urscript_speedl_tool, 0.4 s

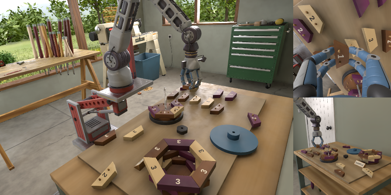R 200 375 897, 0 100 0, 44 0 -90, 32, tips 18 -24 146, 18 23 145, -18 24 146, -18 -24 146. Base. Camera 472, -4 43 90, 100 8 0

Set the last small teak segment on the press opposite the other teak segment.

speedl(in_tool([-0.269, 0.042, -0.026, -0.01, -0.01, 1.13]), a=5)
rq_move(221)
set_thumb([0.000, 0.000, 0.000])
set_index([0.000, 0.000, 0.000])
set_middle([0.000, 0.000, 0.000])
set_ring([0.000, 0.000, 0.000])
set_base([0.000, 0.000, 0.000])
